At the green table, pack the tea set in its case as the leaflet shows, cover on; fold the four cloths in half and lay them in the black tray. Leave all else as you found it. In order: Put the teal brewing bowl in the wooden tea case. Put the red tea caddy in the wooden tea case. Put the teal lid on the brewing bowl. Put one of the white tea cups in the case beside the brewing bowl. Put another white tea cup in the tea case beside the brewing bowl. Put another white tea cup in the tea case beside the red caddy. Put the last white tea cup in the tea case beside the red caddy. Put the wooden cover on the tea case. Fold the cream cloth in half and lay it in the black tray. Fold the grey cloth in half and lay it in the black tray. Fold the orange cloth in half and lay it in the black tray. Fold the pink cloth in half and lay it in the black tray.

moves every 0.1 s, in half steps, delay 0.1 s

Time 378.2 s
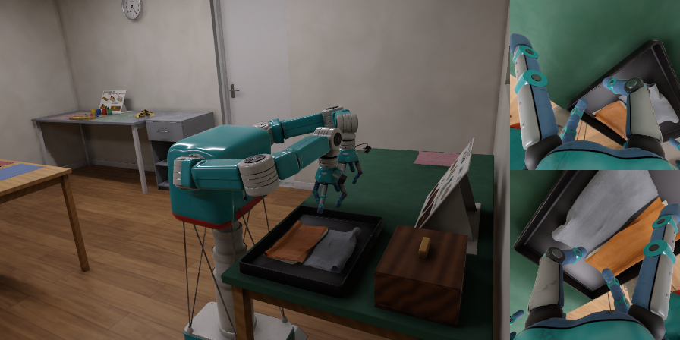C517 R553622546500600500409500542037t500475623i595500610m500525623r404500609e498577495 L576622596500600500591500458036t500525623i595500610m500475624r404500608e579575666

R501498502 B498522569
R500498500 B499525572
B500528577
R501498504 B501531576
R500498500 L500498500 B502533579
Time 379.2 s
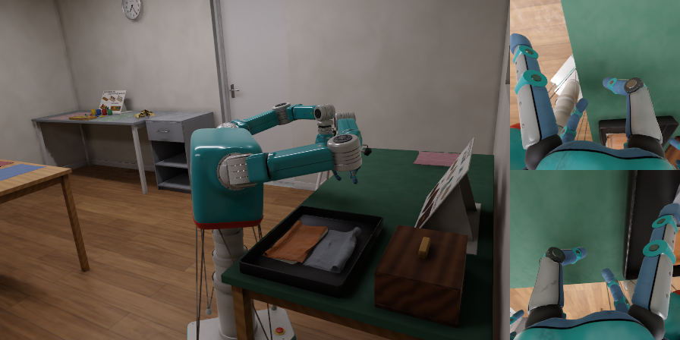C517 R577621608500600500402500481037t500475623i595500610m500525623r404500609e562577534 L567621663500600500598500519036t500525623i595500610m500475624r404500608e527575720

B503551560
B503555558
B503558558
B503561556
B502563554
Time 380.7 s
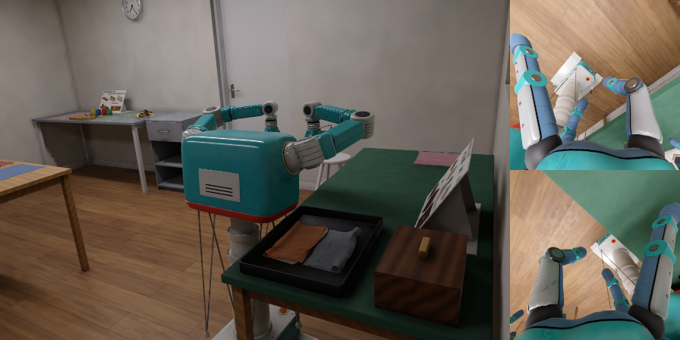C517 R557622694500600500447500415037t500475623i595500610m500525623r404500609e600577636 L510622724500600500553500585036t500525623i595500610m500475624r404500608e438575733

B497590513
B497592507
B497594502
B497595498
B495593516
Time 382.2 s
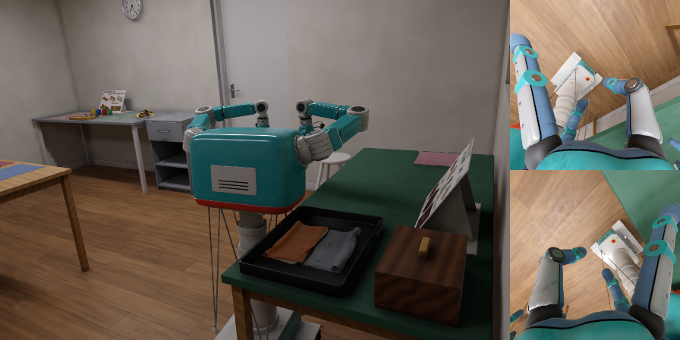C517 R555621720500600500458500409037t500475623i595500610m500525623r404500609e605577668 L505622744500600500542500591036t500525623i595500610m500475624r404500608e432575744

B555590476
B560589476
B563588476
B567587476
B571586476
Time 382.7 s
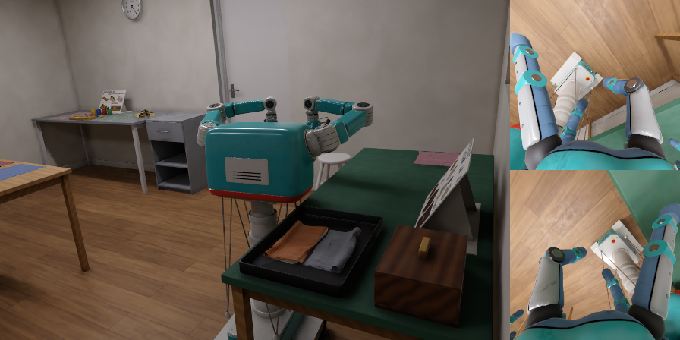C517 R567621747500600500458500409037t500475623i595500610m500525623r404500609e618577695 L517622771500600500542500591036t500525623i595500610m500475624r404500608e444575772

B574584476
B576583475
B578582475
B579580475
B578579475
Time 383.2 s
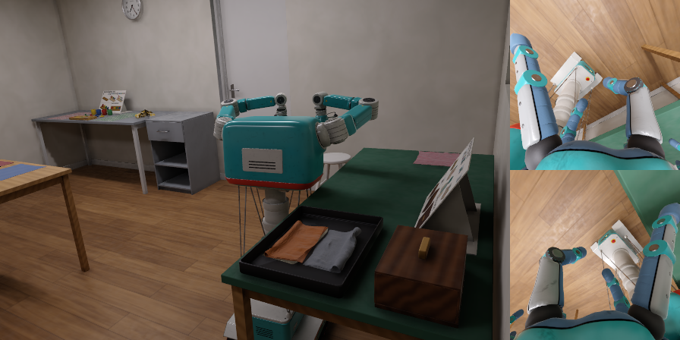C517 R582621779500600500458500409037t500475623i595500610m500525623r404500609e630577723 L532622803500600500542500591036t500525623i595500610m500475624r404500608e457575799

B579578475
B577576475
B577575475
R501498498 L501498498 B574574475
B572572475
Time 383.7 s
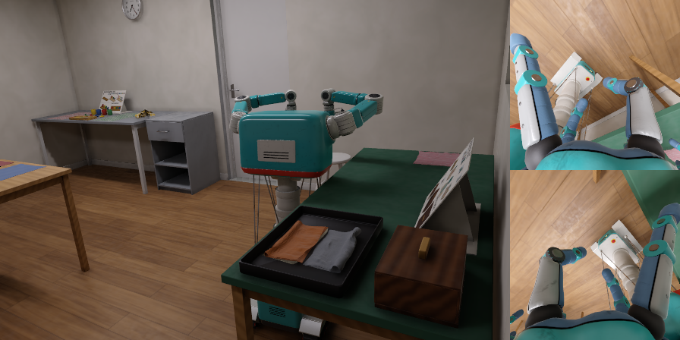C517 R600621818500600500458500409037t500475623i595500610m500525623r404500609e650577766 L550622842500600500542500591036t500525623i595500610m500475624r404500608e477575842

B569571475
B566570474
B561569474
B556568474
B552567474
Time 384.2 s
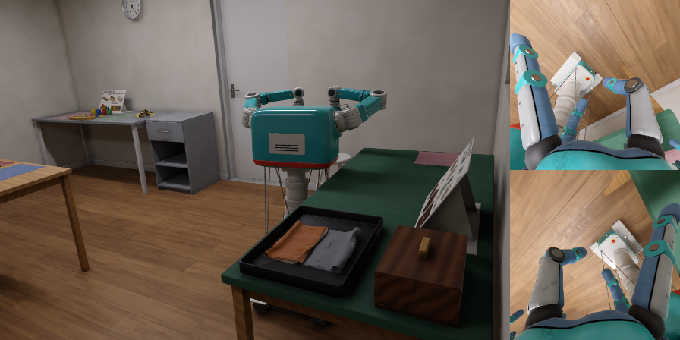C517 R612622845500600500458500409037t500475623i595500610m500525623r404500609e661577790 L562622868500600500542500591036t500525623i595500610m500475624r404500608e488575866

B547566474
B541566474
B535565474
B529565474
B523565474
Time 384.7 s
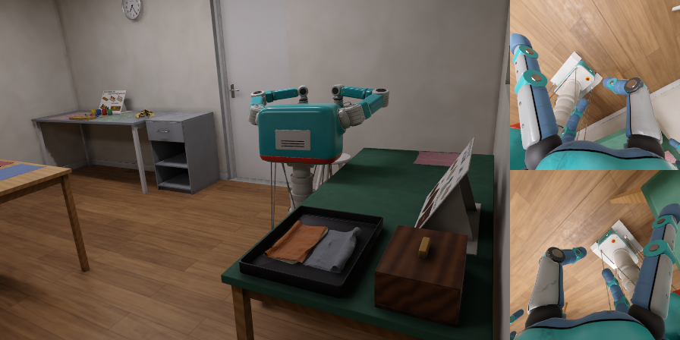C517 R621622863500600500458500409037t500475623i595500610m500525623r404500609e670577809 L571622887500600500542500591036t500525623i595500610m500475624r404500608e497575886

B517564474
hold
hold
hold
hold
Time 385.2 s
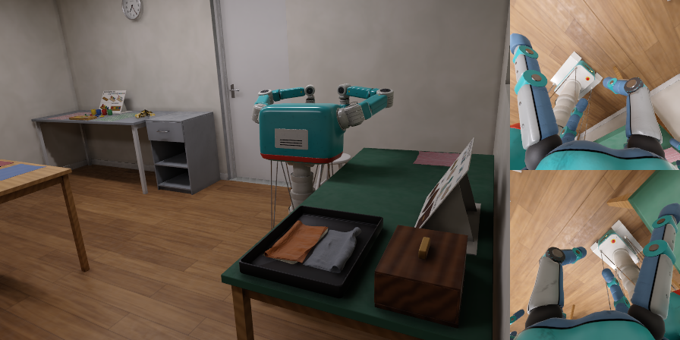C517 R630621859500600500450500414037t500475623i595500610m500525623r404500609e674577804 L582621887500600500550500586036t500525623i595500610m500475624r404500608e509575895

R490498506 L490500506
hold
L507496496
R502494492
R500494494
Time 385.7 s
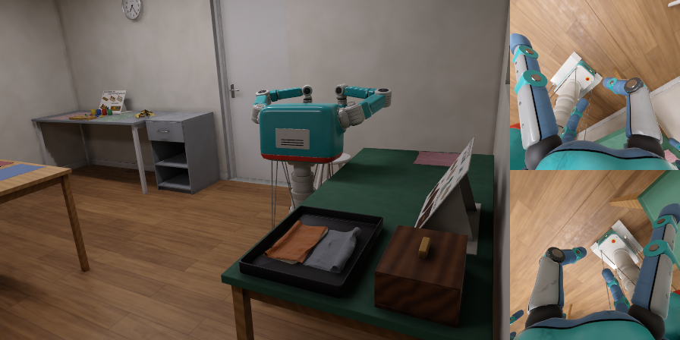C517 R628622862500600500451500413037t500475623i595500610m500525623r404500609e674577809 L580622889500600500549500587036t500525623i595500610m500475624r404500608e505575894

R496498501
R498498501 L498498501 B500500497
R502498501 B500502474
B501501473
R501496498 B502500475
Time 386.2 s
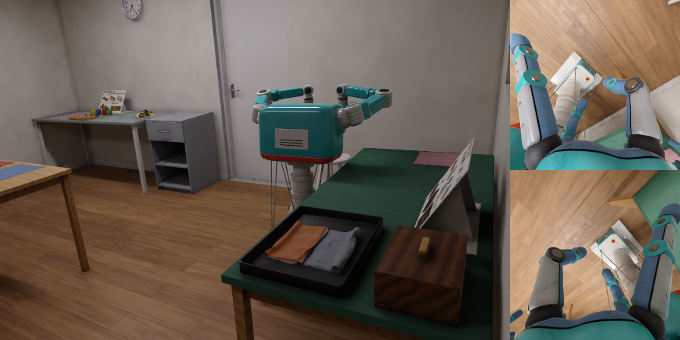C517 R628621860500600500451500413037t500475623i595500610m500525623r404500609e673577806 L580621888500600500549500587036t500525623i595500610m500475624r404500608e506575894

B502499473
B501498468
B500497462
R499496498 B501495458
B501494452
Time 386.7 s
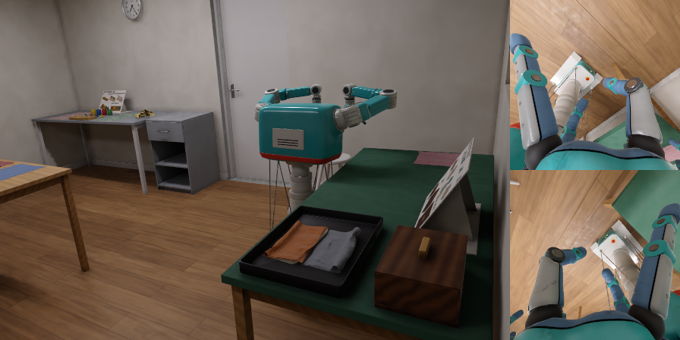C517 R637621851500600500440500420037t500475623i595500610m500525623r404500609e676577792 L593621885500600500560500580036t500525623i595500610m500475624r404500608e520575900

L502500501 B501492445
R501498498 L501498498 B501490440
L502498499 B501488439
B501485435
L500498500500502500500 B501483429
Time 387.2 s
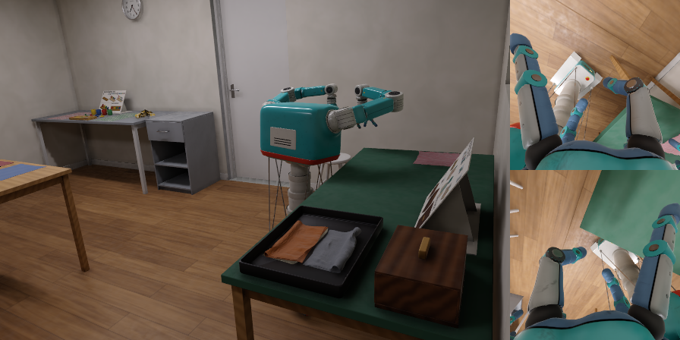C517 R653621829500600500422500437037t500475623i595500610m500525623r404500609e675577761 L618621873500600500578500563036t500525623i595500610m500475624r404500608e553575906

L501498498 B502480426
R501498498 B503477422
R502498499500502500500 B504475423
B505472428
B505468430
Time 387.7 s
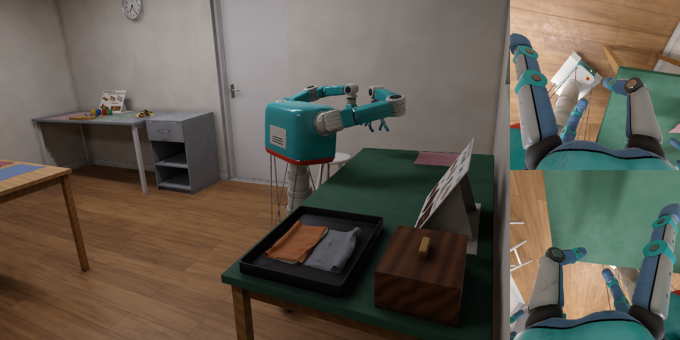C517 R663621801500600500407500463037t500475623i595500610m500525623r404500609e666577732 L643621852500600500593500537036t500525623i595500610m500475624r404500608e585575903

B505465437
B504462442
B504459446
B504456448
B503453450
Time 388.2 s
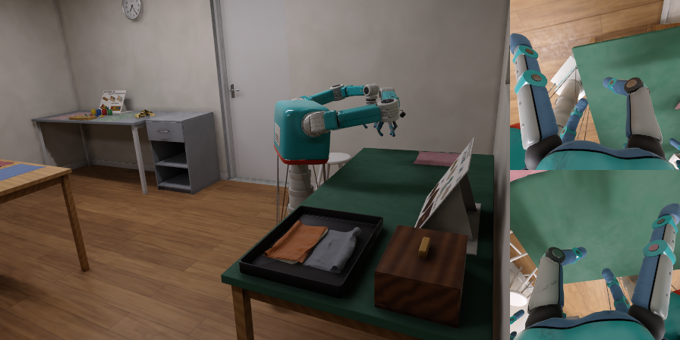C517 R667621768500600500400500494037t500475623i595500610m500525623r404500609e648577702 L664621824500600500600500506036t500525623i595500610m500475624r404500608e626575890

B502451453
B502448459
B502445465
L500498500 B501443468
B500441475
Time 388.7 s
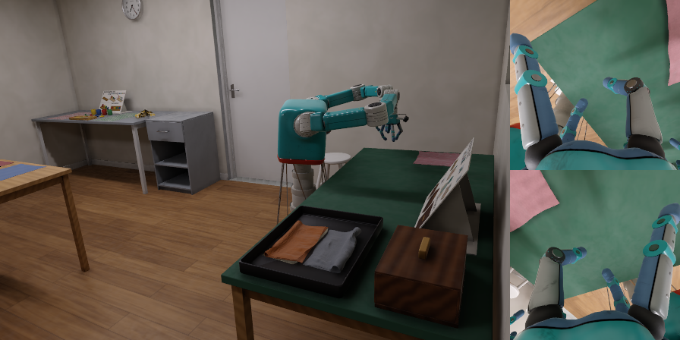C517 R664621741500600500402500520037t500475623i595500610m500525623r404500609e625577680 L675622796500600500598500480036t500525623i595500610m500475624r404500608e658575867

B500439480
R498496499500498500500 B500437487
R500498500 B499435493
L498496501500498500500 B498434501
B497433504
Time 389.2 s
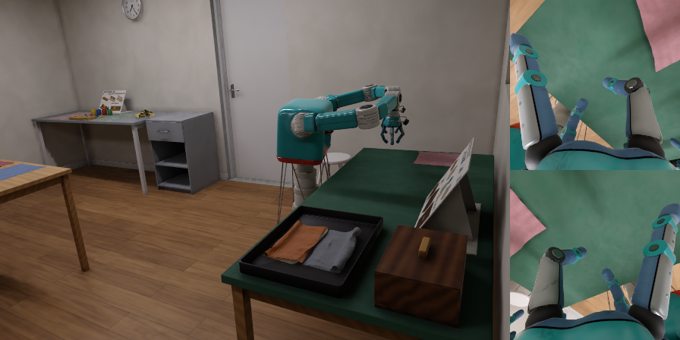C517 R662622731500600500405500530037t500475623i595500610m500525623r404500609e616577674 L678622784500600500595501470036t500525623i595500610m500475624r404500608e669575856

B496433503
B501433503
R498496501 L498498501 B513433501
B522433513
B520433519
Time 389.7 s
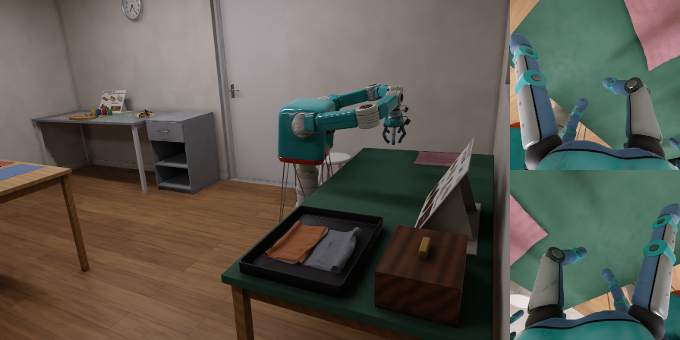C517 R664621726501600500405500532037t500475623i595500610m500525623r404500609e617577672 L682621779500600500595500467036t500525623i595500610m500475624r404500608e675575852

B509433521
L489490503
hold
hold
L501500490
